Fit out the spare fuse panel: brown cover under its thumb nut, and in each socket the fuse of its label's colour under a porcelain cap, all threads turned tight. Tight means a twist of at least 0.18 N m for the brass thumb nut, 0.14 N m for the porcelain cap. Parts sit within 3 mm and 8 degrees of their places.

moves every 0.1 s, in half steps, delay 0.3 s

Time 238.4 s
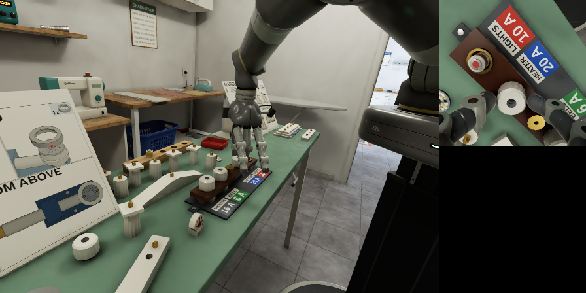C521 R518566417500600500524500403040t500466676i530626656m500530678r470626655e533466324

R460472445510482525500r500500501
R446478431510480525500
R440486423507478525500e562512429
R439490421506478524500
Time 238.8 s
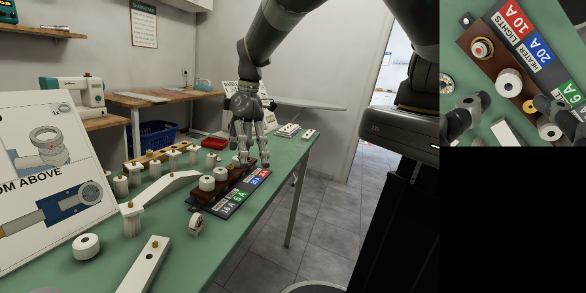C521 R515559414491600503529506405052t500460676i530625657m500536678r470625656e538462318

R437494422506476521500
R435496424504472518500
R437496422504472515500
R434496422504472515500
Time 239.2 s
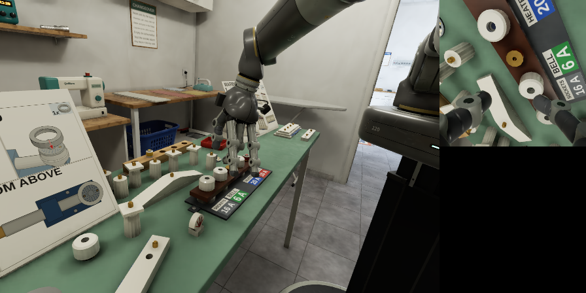C521 R502555398472596506542518411052t500461676i530625657m500536678r470625657e552463303

R434498422505470509500
R434498422504472502500e515514486
R433500423504472495500e504514492
R433500423505472491500
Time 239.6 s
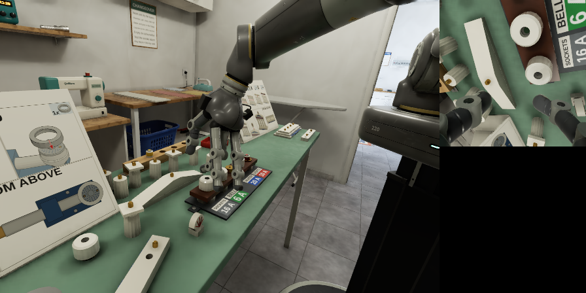C521 R487554381461592503557527422052t500461676i530625657m500536678r470625657e561466295

R433502423506472488500
R433502423506472485500
R433502423505474481500
R433504423504476479500e460514526
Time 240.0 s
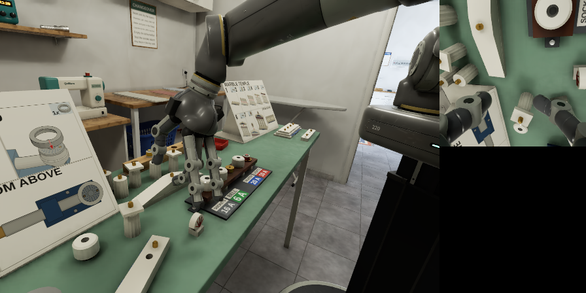C521 R474554365462593498571528436052t500461676i530625657m500536678r470625657e562469293

R436506428506480478500
R439508431506482478500
R446512441504482479500
R456520453506482478500
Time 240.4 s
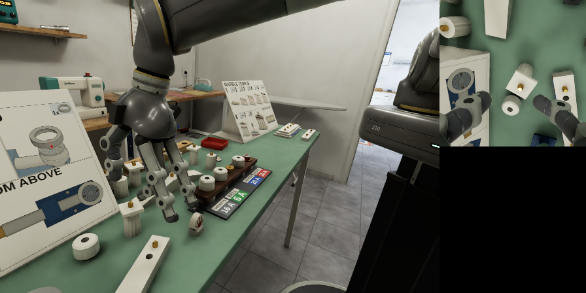C521 R457555346478597496587518455052t500461676i530625657m500536678r470625657e555470297

R471518469505462484500
R486508485502426493500
R499498496499426498500
R502496499498462501500
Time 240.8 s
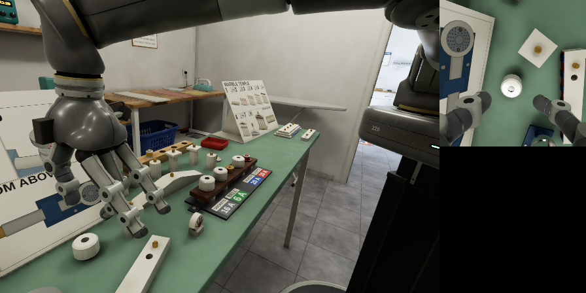C521 R446558333496600500595503468052t500461676i530625657m500536678r470625657e543476307

hold
hold
hold
R501522502
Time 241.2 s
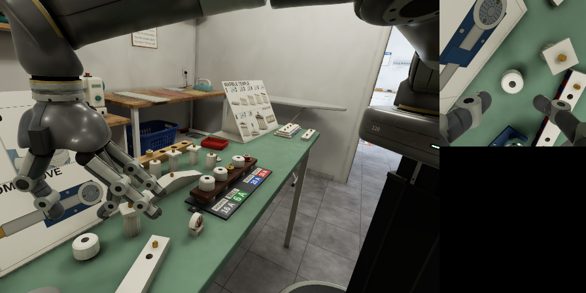C521 R444559332500600500599500511052t500461676i530625657m500536678r470625657e540473312

R501544502e496530495
R501550502
R501544502
R502536503
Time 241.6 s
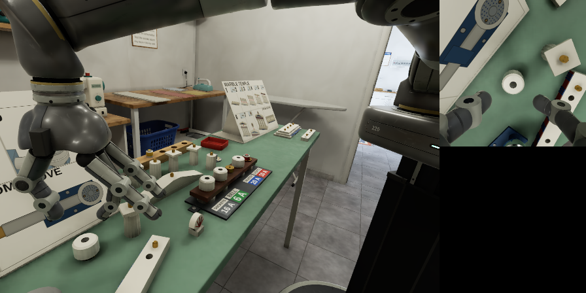C521 R444561332500600500599500511052t500461676i530625657m500536678r470625657e540474312

R500528500
R500524500500500500500
R500518500
R500508500
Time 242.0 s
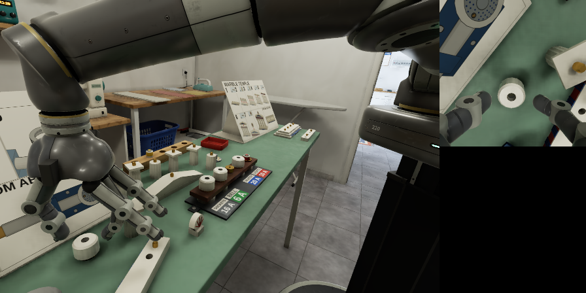C521 R445571332500600500599500511052t500461676i530625657m500536678r470625657e539480311

R500502500
hold
hold
Rt500508500i500502499m500494502r500501499
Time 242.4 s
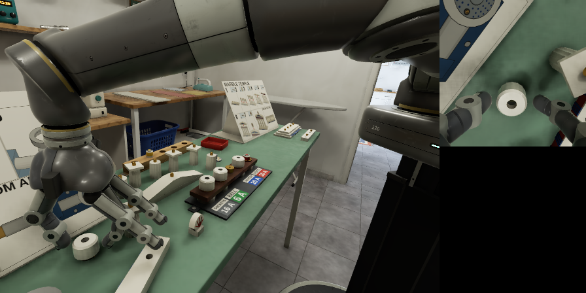C521 R445574332500600500599500511052t500461676i530625657m500536678r470625657e539482311

Rm500487497
Rm500487497
Ri500501499m500487497r500501499
Rt500504500m500487496
Rt500507499m500487496
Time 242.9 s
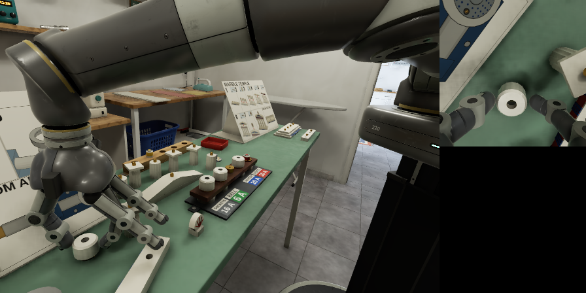C521 R445575332500600500599500511043t500466676i530627655m500532679r470625656e539482311

Rt500510499
Rt500513497
Rt500515496
Rt500516495
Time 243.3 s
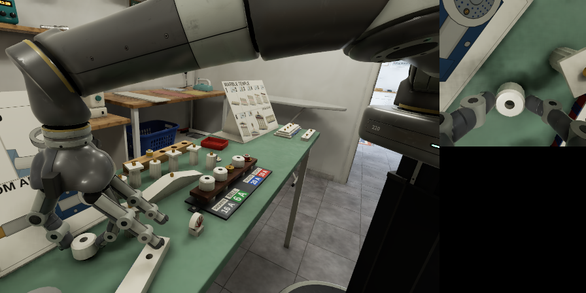C521 R445575332500600500599500511036t500466677i530627655m500525677r470626655e539482311

hold
hold
R500484500
R501468502498498501500
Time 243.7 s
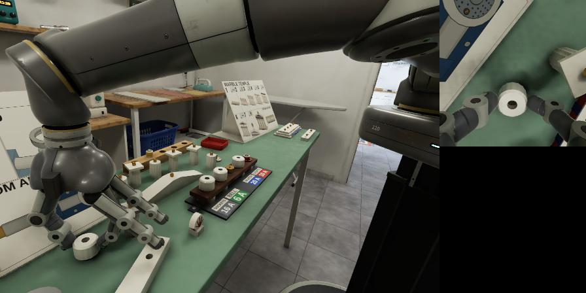C521 R445575332500600500599500511035t500470676i530627655m500528677r470626655e539482311

R502452503497492510500
R508450507496488518500
R507466502497492515500
R504488502
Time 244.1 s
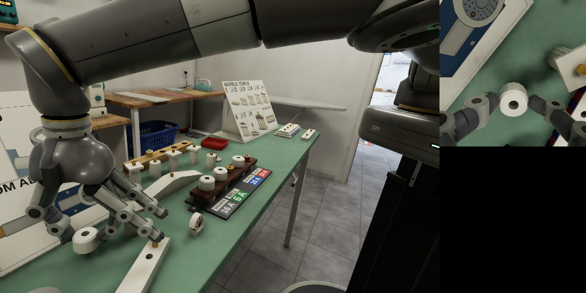C521 R445570332498600499599502512035t500471675i530627655m500529677r470626655e539480311

R498500501
R498500501502500499500
R500498500
hold
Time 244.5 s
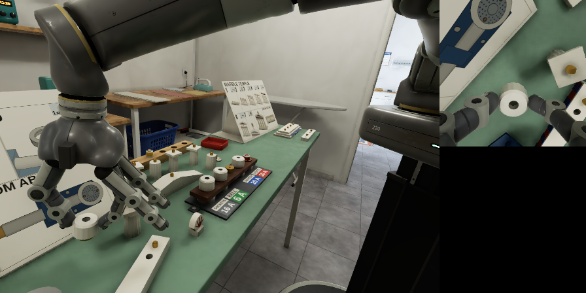C521 R445564333490599497598510517035t500471675i530627655m500529677r470626655e544472307

R500500500
hold
R506480508498496507500
R518448524498488517500e540452476
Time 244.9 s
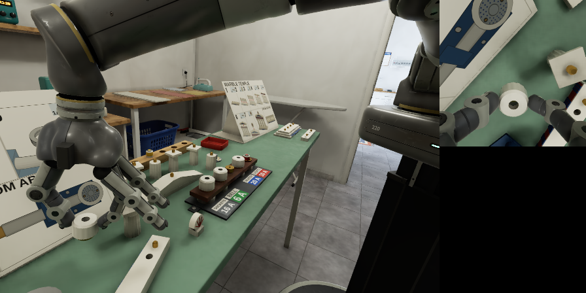C521 R445564333490600498598510517035t500471675i530627655m500529677r470626655e544473307

R535428541500484526500e558432470
R547430554501482527500e561422478
R553444565504480525500e557424489
R557458573506480524500e549430498
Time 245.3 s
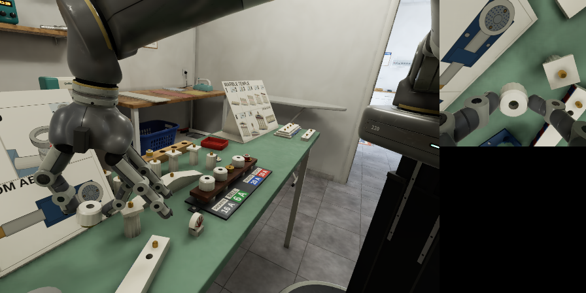C521 R447559335484599496596516521035t500471675i530627655m500529677r470626655e548467304

R561466575509480521500e544438504
R561472575514478517500e537444509
R561478575517478515500e530450512
R560482577518478514500e524456514
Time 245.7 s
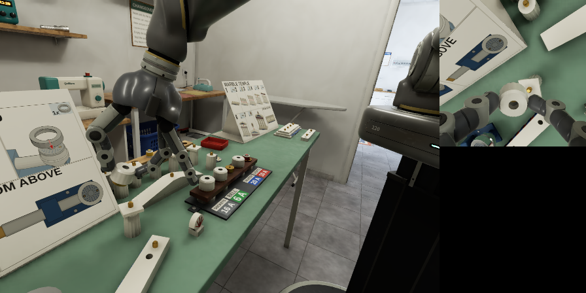C521 R459545351463593494585536538035t500471675i530627655m500529677r470626655e561451301

R561486579520478512500e518466514
R561490579520480512500e513472513
R560492577521480507500
R559494579522480496500
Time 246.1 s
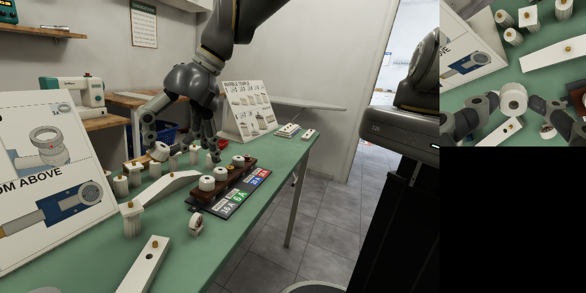C521 R473541367453588498572540556035t500471675i530627655m500529677r470626655e568439304

R559496579522480486500
R559500579521480484500
R557502577519478482500
R559504579518478481500
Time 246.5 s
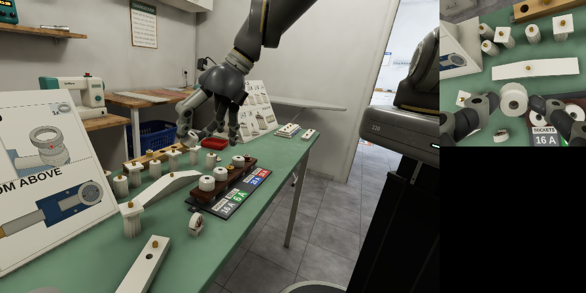C521 R486539385451587504561531573035t500471675i530627655m500529677r470626655e569432308

R557506580516480478500
R556510578512482476500
R554514579508482474500
R554520579503482472500
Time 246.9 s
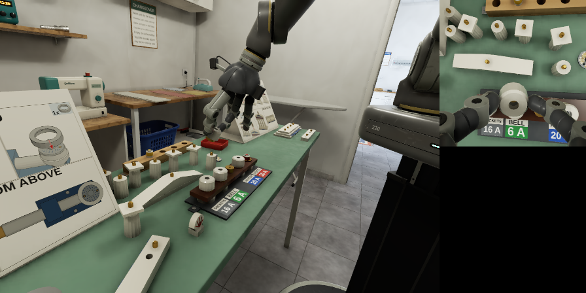C521 R500540402462592509551513585034t500471675i530627655m500529677r470626655e565427317

R553528575499482470500
R551536572495484471500
R540544558492484473500e436530570
R525550539490484475500e437542559
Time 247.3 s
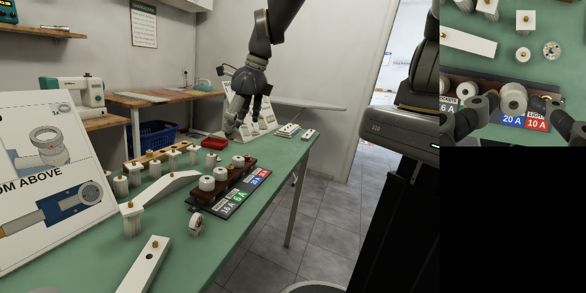C521 R513544419479597509539500592034t500471675i530627655m500529677r470626655e555425330

R512540519492462481500e461522551
R503518508497426490500
R501502502500400497500
R502498499501394502500
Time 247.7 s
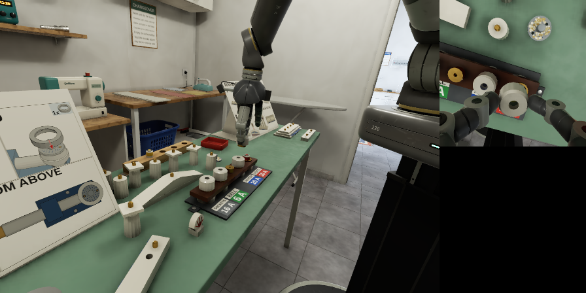C521 R521553429496600502528499596034t500471675i530627655m500529677r470626655e542431346

R499498498501394502500
R498498501500394500500e532462544
R500498500500394500500
R500500500500394500500
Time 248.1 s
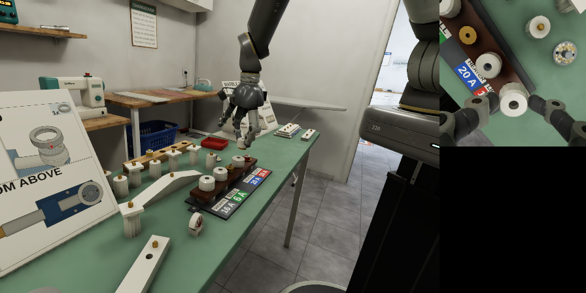C521 R521555430500600500461500592034t500471675i530627655m500529677r470626655e545424357

R500500500500394500500
R500500500500394500500e525478539
R500498500500394500500
R502498499500394500500
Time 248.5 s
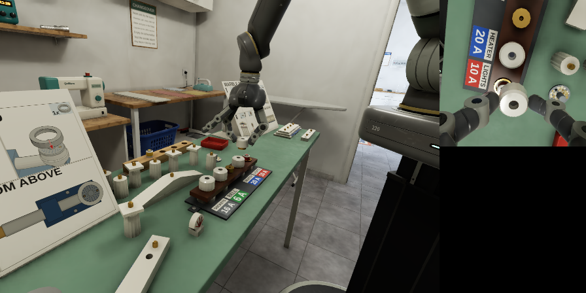C521 R521555430500600500403500524035t500471675i530627655m500529677r470626655e552416368

R500498500500396500500
R500500500500394500500
R500500500500394500500e519490531
R500500500500394500500
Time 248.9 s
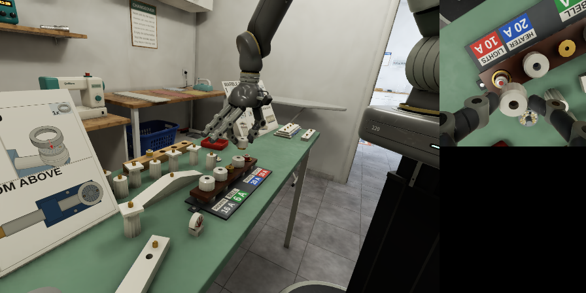C521 R521555430500600500416500445035t500471675i530627655m500529677r470626655e558411377

R500500500500396500500
R498498501500400500500
R500498500500424500500
R500500500498462501500
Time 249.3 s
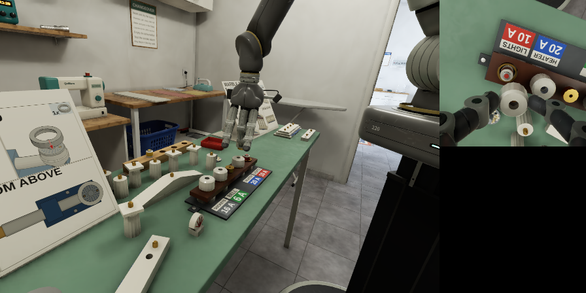C521 R521555430500600500483500401035t500471675i530627655m500529677r470626655e562409384

R500500500498488501500
R500500500500498500500
hold
hold
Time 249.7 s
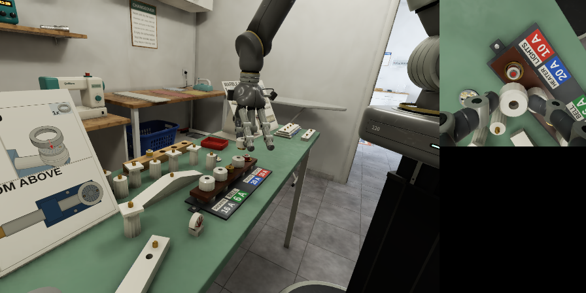C521 R521555430500600500530500405035t500471675i530627655m500529677r470626655e566407390

R500500500500500500500
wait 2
R521512507e510500520
R538524513e515500536
R530524512e509502534
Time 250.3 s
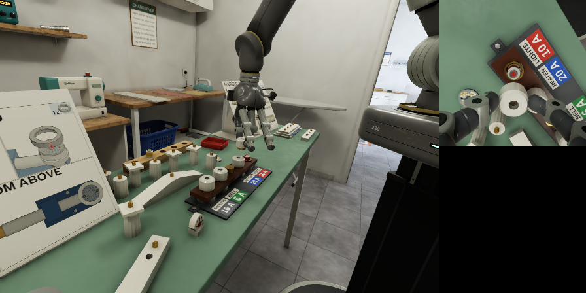C521 R521555430500600500530500405035t500471675i530627655m500529677r470626655e566408390

R508518504e499506521
R500516497e494508515
R500516497e495506514
R501514502e495506514
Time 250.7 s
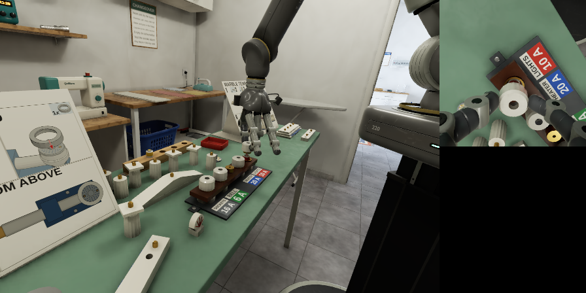C521 R526559432500600500530500405034t500471675i530627655m500529677r470626655e568408395

R501514502e495508514
R500514500
R500514500
R500508500
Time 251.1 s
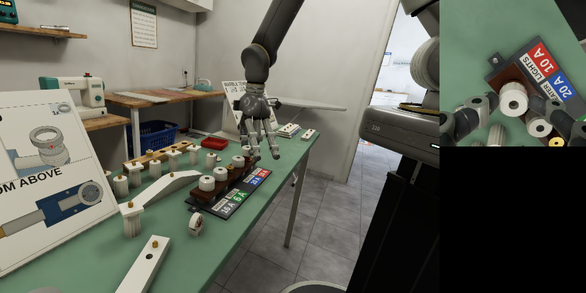C521 R526563432500600500530500405034t500471675i530627655m500529677r470626655e567409399

R500502500
hold
hold
R500502500500544500500
R501502502500590500500
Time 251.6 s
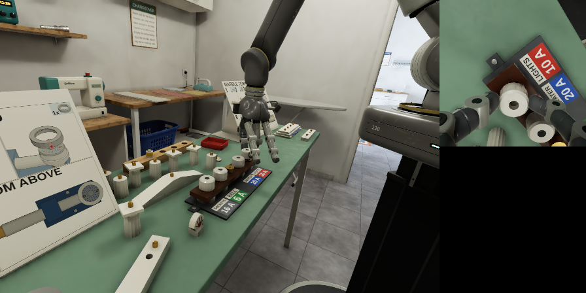C521 R526565432500600500530500405034t500472675i530627655m500529677r470626655e565411400

R501500502500606500500
R501500502502606499500
R501500502502606499500
R500500500502606499500e475508458
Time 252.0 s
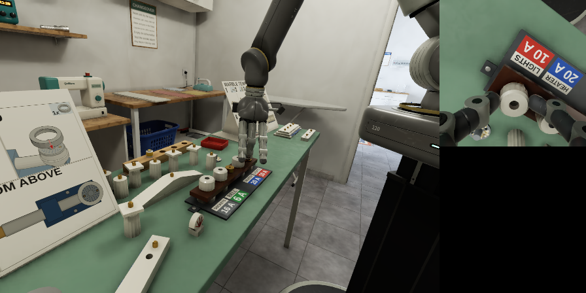C521 R526565432500600499488499401035t500472675i530627655m500530677r470626655e564411398

R501500502500606500500t500496501
R501500502500606500500t500493501
R501500502502606499500t500491501e471512457
R504500502502606499500t500493501
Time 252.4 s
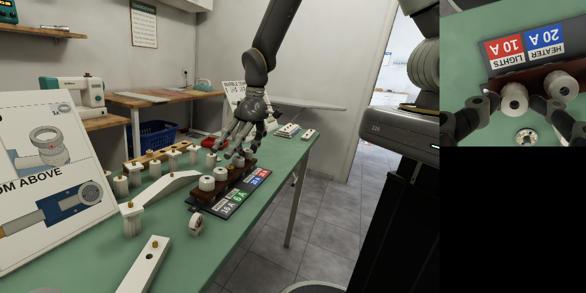C521 R527565432500600499419500441035t500472675i530627655m500530677r470626655e559412391

R506500501502606499500t500499500
R507500499500606500500t500503500
R506500498500606500500t500505500e472524454
R506500498499604498500
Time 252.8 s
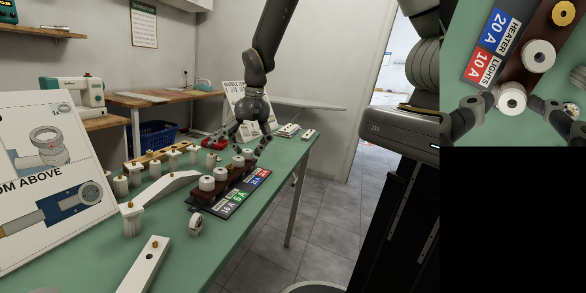C521 R526565431500600500400500509039t500465676i530627655m500527677r470626655e553415382

R505500496499604498500
R504500495500606500500t500504499
R504500495500604500500t500506498e471536449
R502500496500604500500t500508497
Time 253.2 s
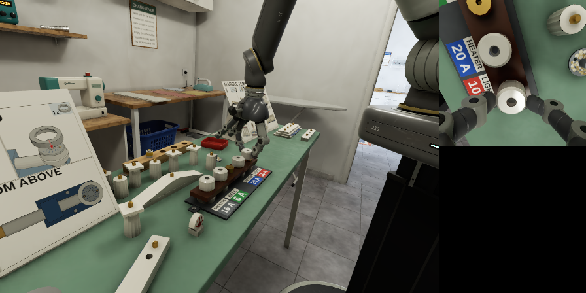C521 R526565432500600500446500584036t500467677i530627655m500526677r470626655e547420373

R499500496500606500500t500509496
R500500497500606500500t500510496
R499500498500604500500t500511496
R499500498500604500500
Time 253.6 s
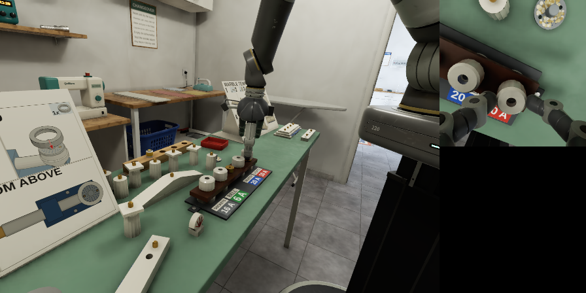C521 R527565432500600500524500597035t500468676i530627655m500526677r470626655e540427362

R498498501500604500500e475554458
R498498501500606500500
R500500503501606502500
R501500504501604502500
